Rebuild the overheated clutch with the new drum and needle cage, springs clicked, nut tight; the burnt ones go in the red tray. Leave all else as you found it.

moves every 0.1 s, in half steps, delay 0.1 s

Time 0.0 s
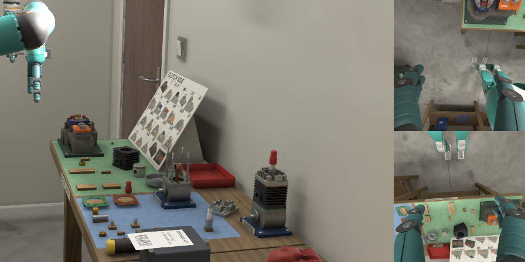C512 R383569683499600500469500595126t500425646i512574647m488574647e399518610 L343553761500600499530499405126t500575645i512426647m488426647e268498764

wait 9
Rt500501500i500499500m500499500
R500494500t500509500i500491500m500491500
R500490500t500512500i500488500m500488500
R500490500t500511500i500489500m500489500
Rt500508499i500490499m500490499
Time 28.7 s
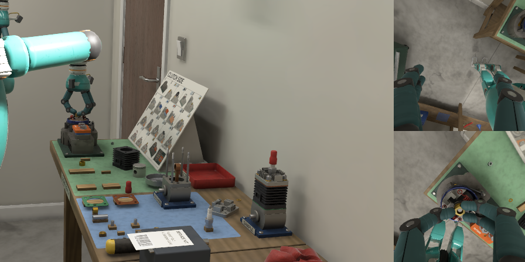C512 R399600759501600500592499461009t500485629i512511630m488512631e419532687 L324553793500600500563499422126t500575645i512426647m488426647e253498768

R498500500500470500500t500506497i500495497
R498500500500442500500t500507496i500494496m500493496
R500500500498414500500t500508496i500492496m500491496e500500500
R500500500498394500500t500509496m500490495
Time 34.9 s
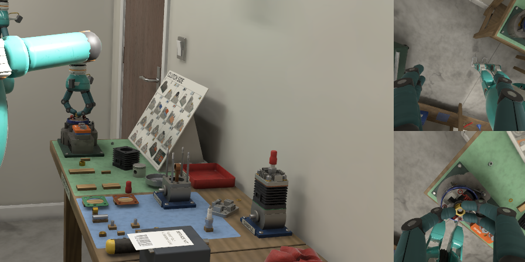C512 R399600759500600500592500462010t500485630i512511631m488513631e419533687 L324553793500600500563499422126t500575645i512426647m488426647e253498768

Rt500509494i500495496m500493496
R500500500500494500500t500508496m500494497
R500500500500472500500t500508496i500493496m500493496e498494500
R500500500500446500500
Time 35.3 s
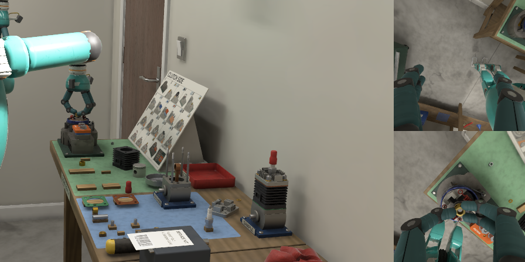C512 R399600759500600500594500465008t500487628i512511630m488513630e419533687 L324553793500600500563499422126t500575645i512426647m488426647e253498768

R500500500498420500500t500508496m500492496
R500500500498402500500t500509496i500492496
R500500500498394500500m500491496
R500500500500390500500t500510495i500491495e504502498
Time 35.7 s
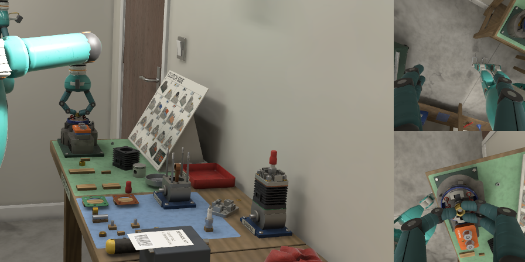C512 R399600759500600500596500526008t500487629i512511630m488513630e419534687 L324553793500600500563499422126t500575645i512426647m488426647e253498768

R500500500498392500500t500511494i500490495m500490495
R500500500498390500500t500511493i500490494m500489494
R502500500498390500500
R502500500498392500500e502502498
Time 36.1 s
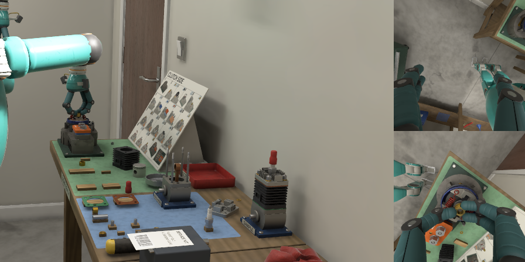C512 R399600758500600500548500588008t500487629i512511631m488512631e420535687 L324553793500600500563499422126t500575645i512426647m488426647e253498768

R502500500498392500500
R502500500498392500500
R502500502500390500500e500502500
R502500502500390500500
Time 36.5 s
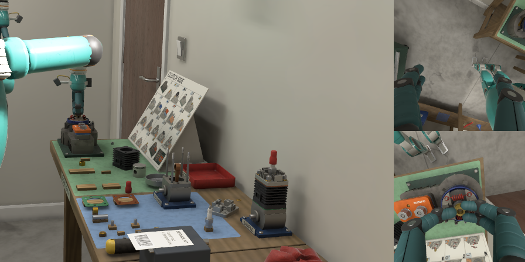C512 R400600758500600500470500596008t500487629i512511631m488512631e420536687 L324553793500600500563499422126t500575645i512426647m488426647e253498768

R502500502498390498500
R500498502498392498500
R500498502498392500500e498498502
R500498502498392500500
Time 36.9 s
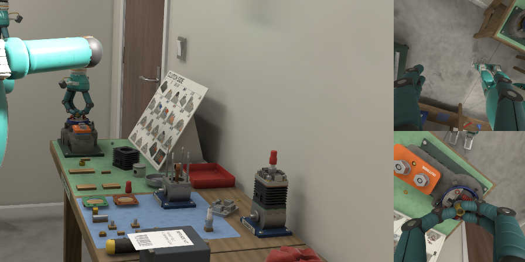C512 R400600758500600500410500545008t500487629i512511631m488512631e420537687 L324553793500600500563499422126t500575645i512426647m488426647e253498768

R500498502498392498500
R500496502500390498500
R500496502498390500500e498498502
R498496502498392500500
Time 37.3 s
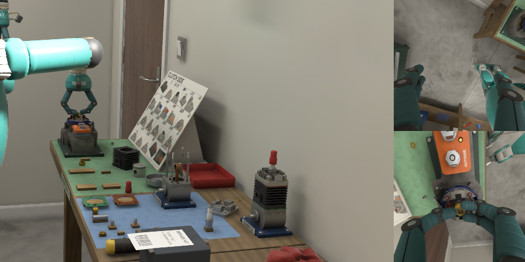C512 R400600759500600500406500467008t500487629i512511631m488512631e420537687 L324553793500600500563499422126t500575645i512426647m488426647e253498768

R498496502498390500500i500489493m500488493
R498496502500394500500
R498496502500410498500e498496500
R498496502500430498500
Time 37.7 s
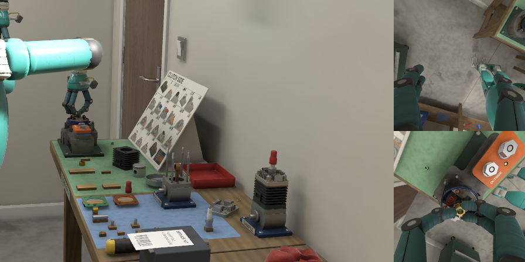C512 R400600759500600500457500410008t500487629i512511631m488512631e420538687 L324553793500600500563499422126t500575645i512426647m488426647e253498768

R498500502498460500500
hold
R500504500500498500500t500512494
hold
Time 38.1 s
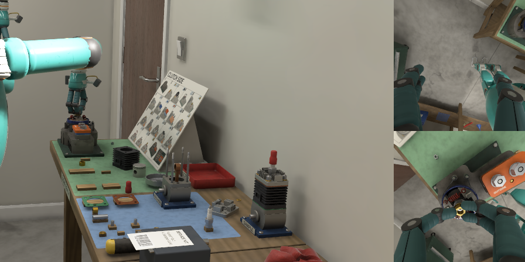C512 R400599759500600500480500402008t500487629i512511631m488512631e419537687 L324553793500600500563499422126t500575645i512426647m488426647e253498768

hold
R500502500
R500500500
hold
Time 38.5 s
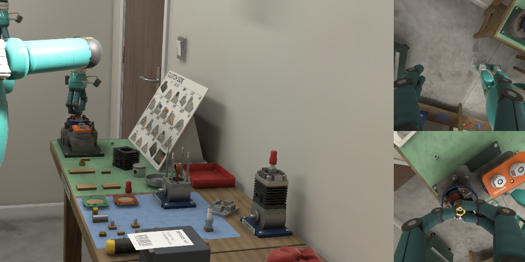C512 R400599759500600500481500402008t500487629i512511631m488512631e420537687 L324553793500600500563499422126t500575645i512426647m488426647e253498768

R500498500
hold
hold
hold
R500492500
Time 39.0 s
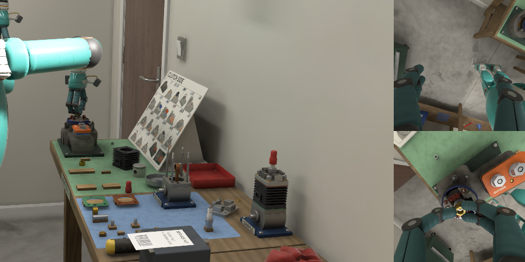C512 R400599759500600500480500402008t500487629i512511631m488512631e420537687 L324553793500600500563499422126t500575645i512426647m488426647e253498768

R500480500
R500466500
R502458494
R518464475500504500500
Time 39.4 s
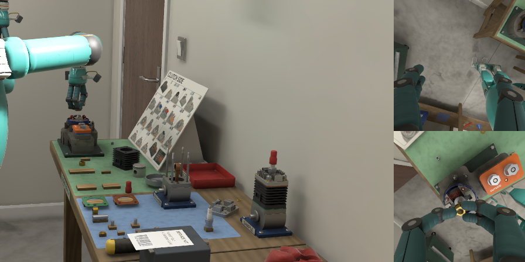C512 R400594759500600500480500402008t500487629i512511631m488512631e420535687 L324553793500600500563499422126t500575645i512426647m488426647e253498768

R538480448500510500500e551482453
R555504426500514502500e571494431
R566520412500516502500
R571528405500516500500
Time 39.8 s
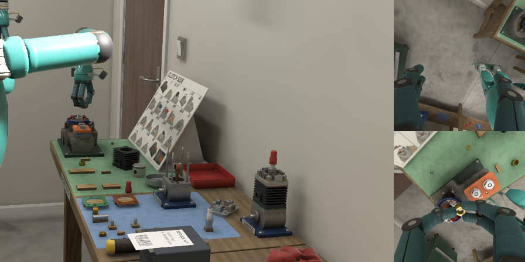C512 R409591747500600500473500404008t500487629i512511631m488512631e429532678 L324553793500600499563499422126t500575645i512426647m488426647e253498768

R569530404500516500500
R566540408498516502500
R564552412498514502500e540518412
R555566424498512500500
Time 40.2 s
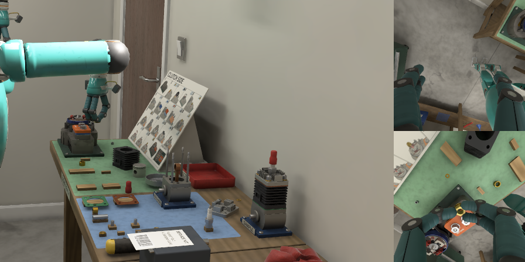C512 R423599727500600500462500408008t500487629i512511631m488512631e443536657 L324553793501600499563499422126t500575645i512426647m488426647e253498768

R546578439498512500500t500511495i500488493m500487492
R527584464
R511580487
R500566500
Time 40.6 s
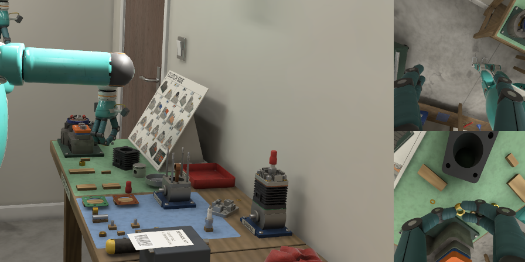C512 R431615716500600500456499410008t500487630i512511631m488512631e448543644 L324553793500600500563499422126t500575645i512426647m488426647e253498768

R498548500
R500530500
R500520500
R500514500
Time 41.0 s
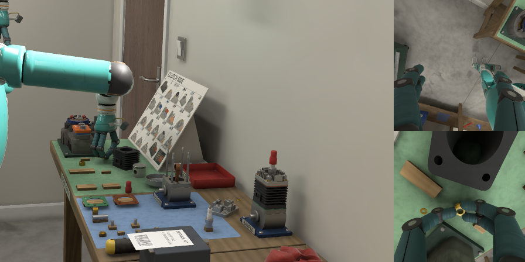C512 R431625716500600499456499410008t500487630i512510631m488512631e447549645 L324553793500600500563499422126t500575645i512426647m488426647e253498768

R500512500
hold
R500504500
hold
hold
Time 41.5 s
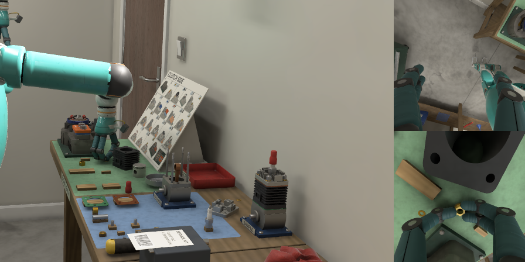C512 R431626716500600500456500410008t500487630i512510631m488512631e447550645 L324553793500600500563499422126t500575645i512426647m488426647e253498768

Rt500506497i500494496m500493496
Rt500501500i500499500m500499500
Rt500498500i500502500m500501500
Rt500497500i500503500m500503500
Rt500496500i500504500m500504500
Rt500494500i500508500m500507500
Rt500496500
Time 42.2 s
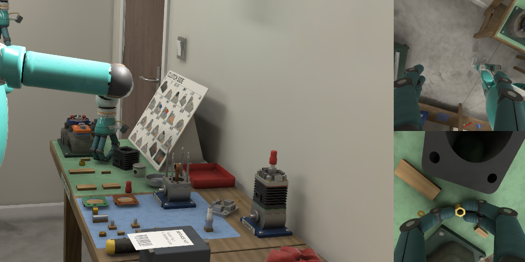C512 R431627716500600500456499410013t500484630i512513631m488515631e447551645 L324553793500600500563499422126t500575645i512426647m488426647e253498768

Ri500504500m500502500
hold
hold
Rt500501500
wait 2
R500484500
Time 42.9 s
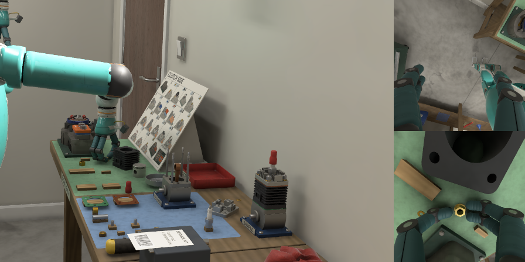C512 R431627716500600500456500410021t500480630i512519631m488518631e447551645 L324553793500600500563499422126t500575645i512426647m488426647e253498768

R500464500
R500440502
R498426504500504500500e504454498
R491420511500518500500
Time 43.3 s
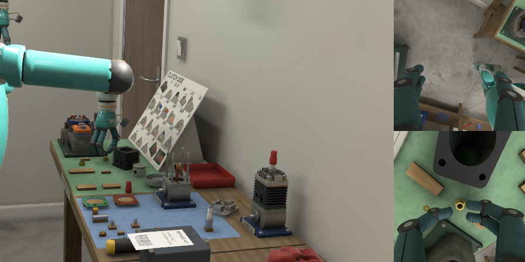C512 R431620716500600500456500410021t500481630i512519631m488518631e448547644 L324553793500600500563499422126t500575645i512426647m488426647e253498768

R483422521500534500500
R473432536500554500500
R469446546500570500500
R465460548500574502500
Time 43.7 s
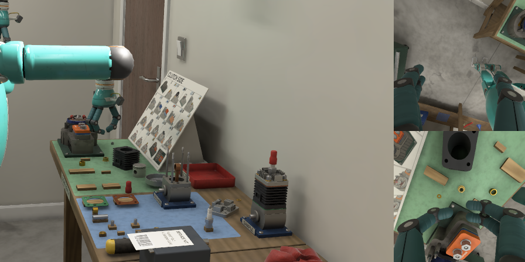C512 R428603720500600500435500424021t500481630i512519631m488518631e447538648 L324553793500600500563499422126t500575645i512426647m488426647e253498768

R465466548502576502500e479478549
R467476546502576500500
R467484546500576500500
R465490546500576502500
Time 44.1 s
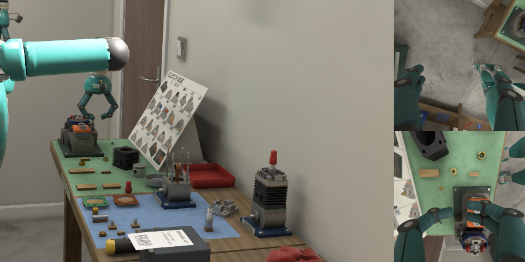C512 R421596730500600500405500470021t500481630i512519631m488518631e442534659 L324553793500600500563499422126t500575645i512426647m488426647e253498768

R465490548502576500500
R465490548502576500500e469490544
R465492546502576500500e467488544
R465492546502574500500e467490544
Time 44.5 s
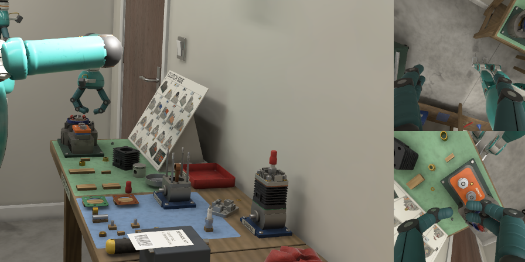C512 R413594741499600500403499525021t500481630i512519631m488518631e436533669 L324553793500600500563499422126t500575645i512426647m488426647e253498768

R465496546502574502500e465496544
R467496548502574502500
R467494546502572500500
R472498536502560500500
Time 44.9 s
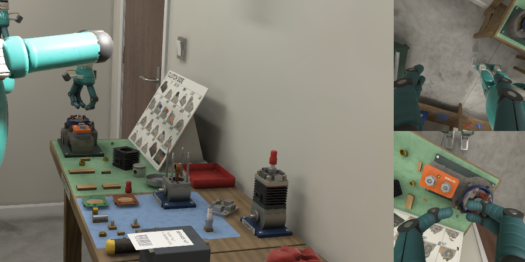C512 R405592751499600501431499572021t500481630i512519631m488518631e428531679 L324553793500600500563499422126t500575645i512426647m488426647e253498768

R478498529502550500500
R484498523502536500500
R489500517500524500500
R493500508500512500500
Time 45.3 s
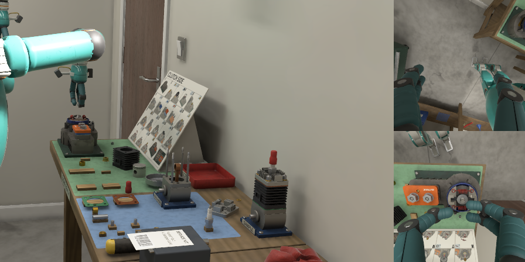C512 R400592757499600501463498593021t500481630i512519631m488518631e422531685 L324553793500600500563499422126t500575645i512426647m488426647e253498768

hold
hold
hold
Rt500499500
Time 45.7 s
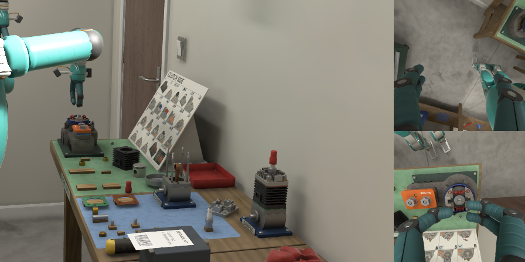C512 R399592758500600501468499595021t500481630i512519631m488518631e421531686 L324553793500600500563499422126t500575645i512426647m488426647e253498768

Rt500493506i500506506m500506506
Rt500479514i500523515m500523515
Rt500458516i500542516m500543516
Rt500454510i500547509m500548509
Rt500468502
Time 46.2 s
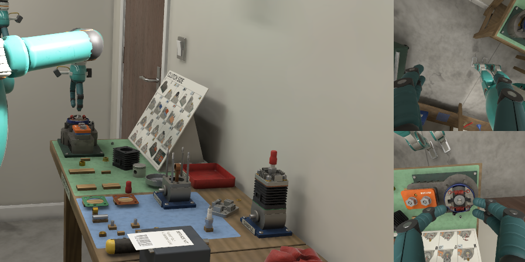C512 R399592758499600501468498595063t500460644i512540646m488540645e421532686 L324553793500600500563499422126t500575645i512426647m488426647e253498768

Rt500482498i500517498m500517498
Rt500493498
hold
R500502500t500504500i500497500m500496500
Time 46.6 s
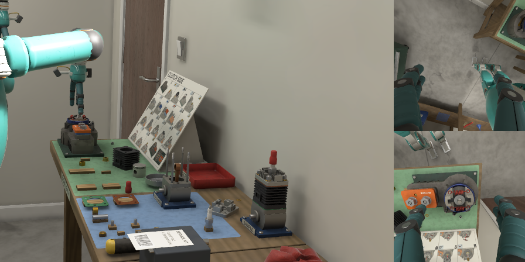C512 R399592758499600501468499595126t500426646i512573647m488573647e421532686 L324553793500600500563499422126t500575645i512426647m488426647e253498768

R500514500t500512500i500488500m500488500
R500528502t500512500m500488500
R500532502t500510499i500490499m500489499
R500528500t500507499i500490499m500489499e502508500
